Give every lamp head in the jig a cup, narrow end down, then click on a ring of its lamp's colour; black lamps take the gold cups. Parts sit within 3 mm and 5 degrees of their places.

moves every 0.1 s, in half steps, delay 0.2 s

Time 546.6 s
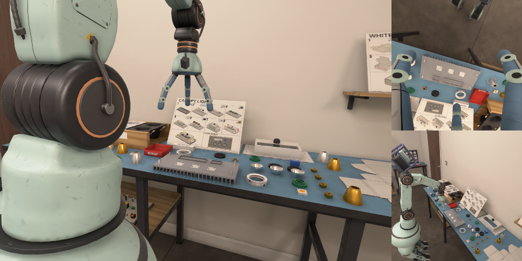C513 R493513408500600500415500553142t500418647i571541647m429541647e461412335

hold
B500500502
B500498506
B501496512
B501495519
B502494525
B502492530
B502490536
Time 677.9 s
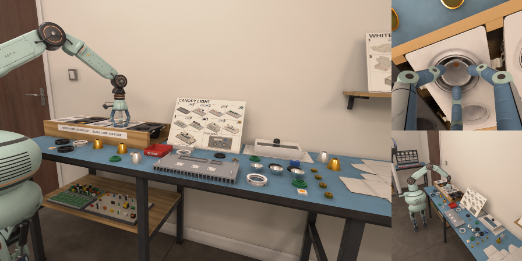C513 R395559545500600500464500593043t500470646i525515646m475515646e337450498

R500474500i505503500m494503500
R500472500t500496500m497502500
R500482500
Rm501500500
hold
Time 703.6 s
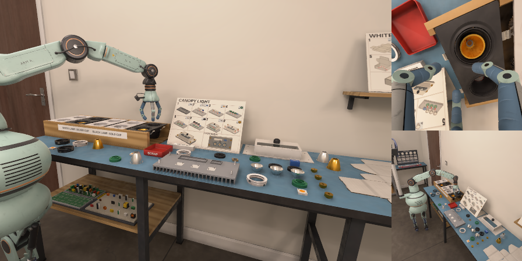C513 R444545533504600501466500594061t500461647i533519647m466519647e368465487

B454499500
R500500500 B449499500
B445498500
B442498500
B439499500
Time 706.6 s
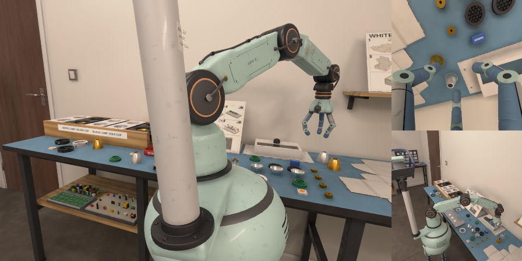C513 R640545464504600501467500594061t500461647i533519647m466519647e563465418

B467499500
B471499500
B475500500
B480500500
B485500500
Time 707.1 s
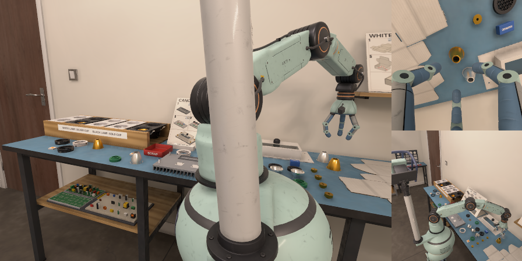C513 R658545457504600501467500594061t500461647i533519647m466519647e582465411

B490500500
B494500500
hold
hold
hold
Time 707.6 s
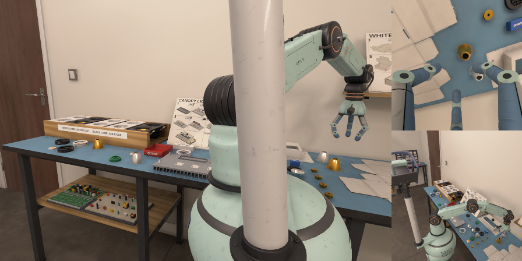C513 R664545455504600501467500594061t500461647i533519647m466519647e589465409

R500514504500496500500
R502532513501490498500
R502558523502482497500
R500576531500476496500
R499572528500476496500
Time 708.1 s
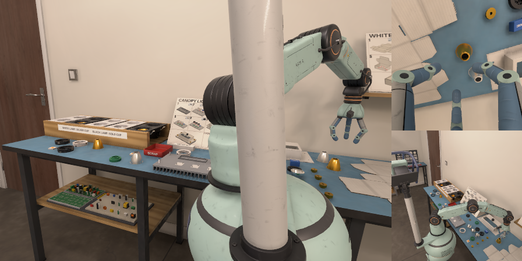C513 R664550457505600502462500592061t500461647i533519647m466519647e590466410

R501554522502482497500
R501526510502490497500
hold
hold
hold
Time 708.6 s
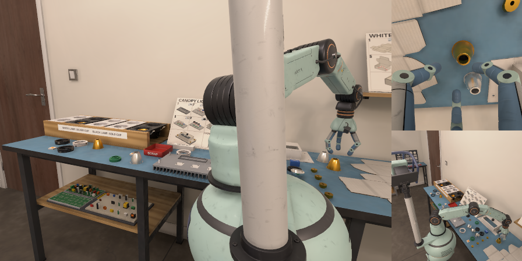C513 R664564462507600503447501585061t500461647i533519647m466519647e591475413

R491506495498500503500
R483512489497500508500t500501500i499500500m502499500
R478526486496500510500t500505499i495497499m506497499
R480538487495500509500t500501500i499500500m501500500
R485548493496500507500t500504499i495497499m505497499
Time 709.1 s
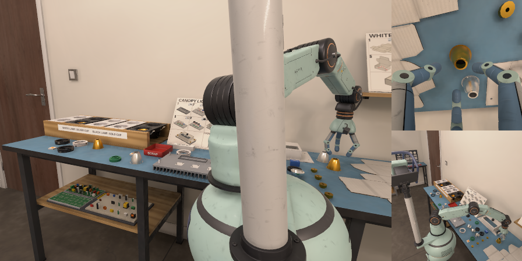C513 R662566461504600502447500585060t500462647i533519647m467519647e591474413

R495548497t500505500i496497500m505497500
R498538499t500501500i499499500m502499500
R500522500t500504499i495497499m505497498
R500510500t500504500i497498500m504498500
hold
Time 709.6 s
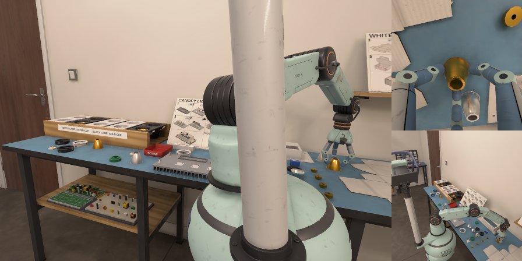C513 R659577459500600500447500585049t500467646i528516646m473516646e592480414

Rt500503501i498499501m502499501
Rt500504501i497499501m503498501
Rt500502500i496498500m503498500
Rt500502499i497498499m503498499
Rt500505498i493496497m508496497
Rt500506497i492496496m509495496
Ri493496497
hold
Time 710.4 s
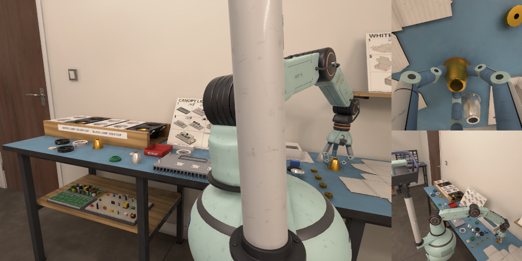C513 R659578459500600500447500585038t500472646i524513646m477513647e592481415

Rm507496497
hold
R500492500
R496480502
R484462507501500506500
R470448514500502512500
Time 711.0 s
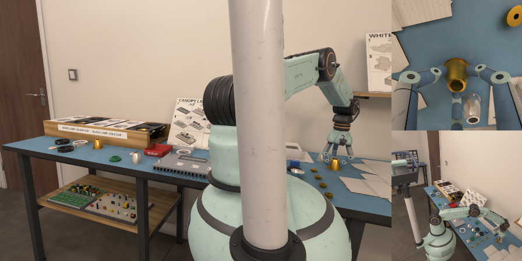C513 R659577459500600500447500585037t500473646i523513646m478513646e592480415

R454438521499502516500
R441436527499500521500
R434432530500500523500
R432432531500500523500
R437438529500500523500
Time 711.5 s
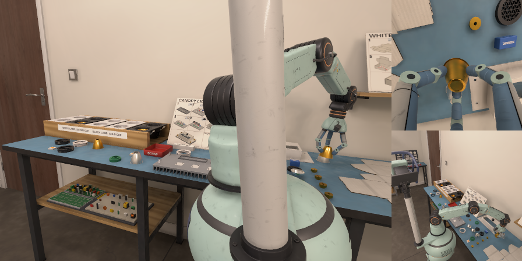C513 R649563464489599500448494585037t500473646i523513646m478513646e589473415

R444444526501500522500t500504500
R458460519499500516500i494497498m506497498
R474476512500500512500
R488490504
R497498501
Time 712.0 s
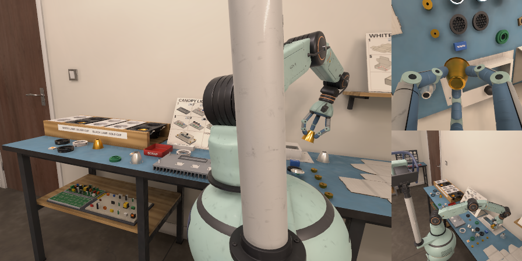C513 R633547471471596500450485586034t500475646i522512646m479511645e585469417

Rt500504498
Rm506498498
hold
Rt500503499 B503500500
B508500500
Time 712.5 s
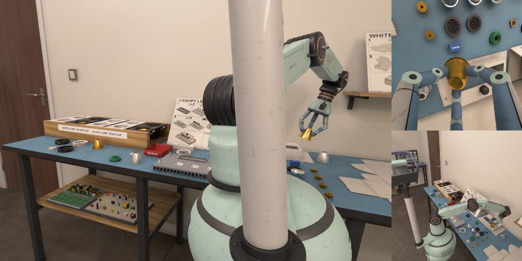C513 R631546472468595500451483586033t500475646i522512646m479512646e585469418

B515500500
B522500501
Ri493497498 B528500501
B533500501
B538500501
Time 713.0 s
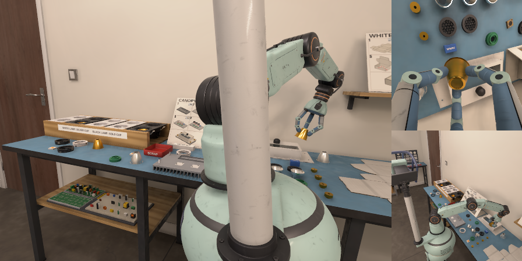C513 R626546474468595500451483585033t500475646i522512646m479512646e579470420

B543500501
B548500501
B553500502
B557500502
B560500502
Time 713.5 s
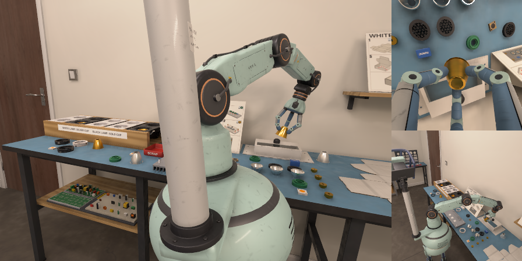C513 R605546482468595500450483585033t500475646i522512646m479512646e558470428

B563501502
B567501502
B569500502
B571500502
R502500501 B572500502
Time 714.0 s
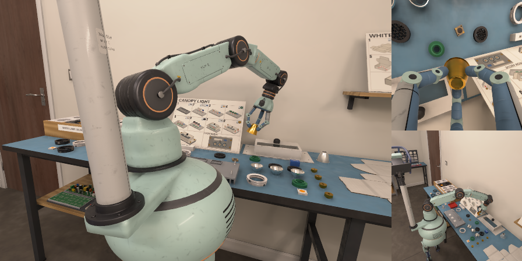C513 R572546494468595500450483585033t500475646i522512646m479512646e526470440

B573500502
B572500502
B572500502
B572500502
B571500502
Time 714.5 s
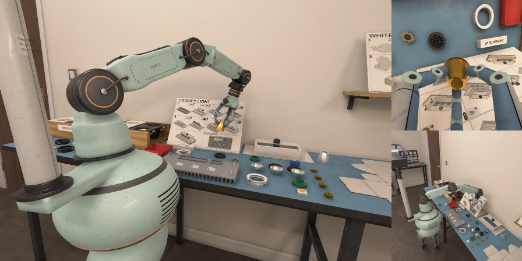C513 R534546509468595499449484584033t500475646i522512646m479512646e489470454

B569500502
B565500501
B562500501
Rm506498498 B559501502
B554501502
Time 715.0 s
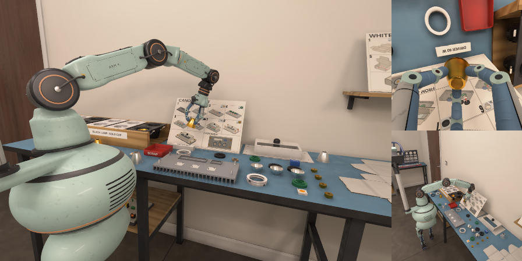C513 R497546522469595499448484584033t500475646i522512646m479512646e452470467

Ri493498497 B551500501
B547500501
B542500501
B536500501
B530500501
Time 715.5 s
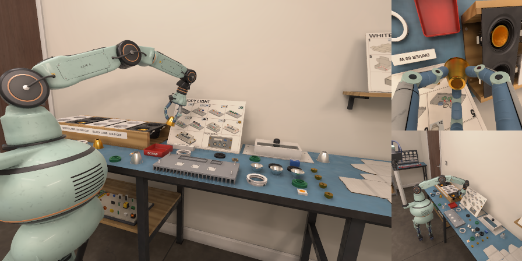C513 R469546532468595499448484584033t500475646i522512646m479512646e424470477

B525500501
B518500501
B512500500
B506500500
hold
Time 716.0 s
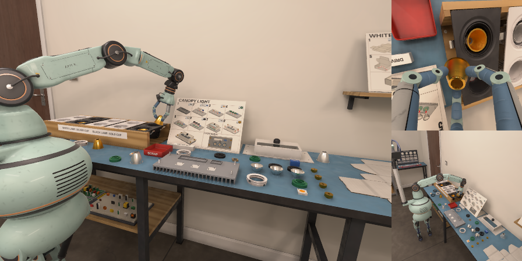C513 R453546538469595499448484584033t500475646i522512645m479512646e409470482

Ri493497498
hold
hold
R497500501
R487500506500500504500
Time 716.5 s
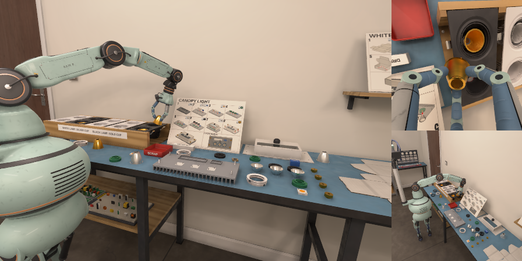C513 R452546538468595499448483584033t500475646i522512646m479512646e408470483

R471500513500500512500
R444502522500502519500
R419504532499502528500
R403504539499502532500
R402504541500502535500i493497497
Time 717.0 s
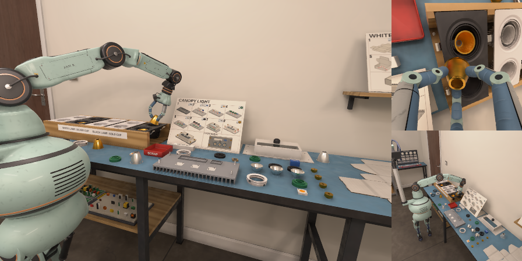C513 R445546541461592499450480584033t500475646i522512646m479512646e407470484

R400502539500504535500m506499498
R398504540500504535500
R399504541500502535500
R399504541500502538500
R398506540500504538500
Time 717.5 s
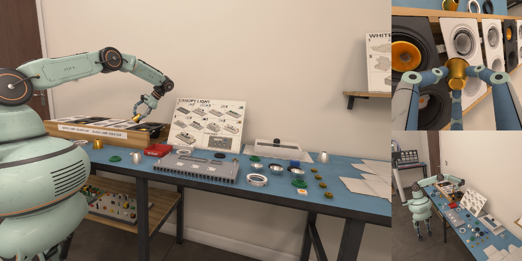C513 R417547552435576500461466585033t500475646i522512645m479512646e401475491

R398506540500504535500
R398504540500504535500
R398506540498502537500
R406508538500502535500
R418510534501504529500
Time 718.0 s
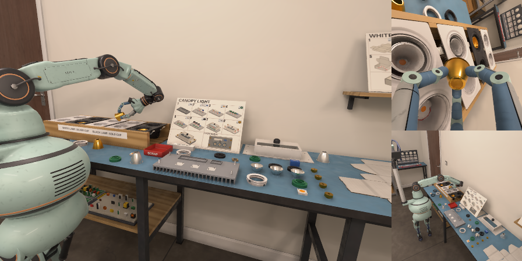C513 R389547563414551501475456587033t500475646i522512645m479512646e394482498

R443514524502504520500
R468520511500502512500
R488518504
R496512502
R500506500
